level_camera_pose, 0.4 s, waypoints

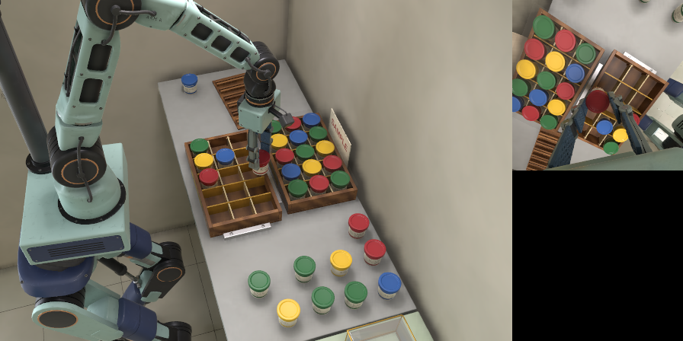R 9 1006 936, 1 100 0, -48 0 -88, 48. Base. Camera 1130, 0 75 66, 100 0 0
R502752484501600500452500412048 B500500500

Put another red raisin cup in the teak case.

R476752512500600500452500412044
